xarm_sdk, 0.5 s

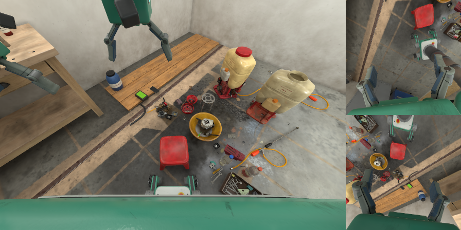R 395 73 1187, 0 0 -100, 0 100 0, 116. L 322 345 1150, 0 0 -100, 0 -100 0, 116. Base. Head 0 57. Camera 113 -4 1368, 54 0 -84, 0 -100 0
right.set_servo_cartesian([394.8, 73.2, 1187.2, 179.9, -0.2, 180.0])
right.set_gripper_position(850)
left.set_servo_cartesian([322.3, 344.5, 1150.2, -179.9, 0.1, 0.0])
left.set_gripper_position(850)
base.move(0.0, 0.0, 0.0)
head.move(0.0, 57.0)

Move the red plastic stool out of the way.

right.set_servo_cartesian([393.9, 76.3, 1187.4, 179.9, -0.1, 180.0])
left.set_servo_cartesian([321.5, 347.5, 1149.5, -179.9, 0.1, 0.0])
base.move(12.1, -29.3, 2.8)
head.move(0.1, 57.0)
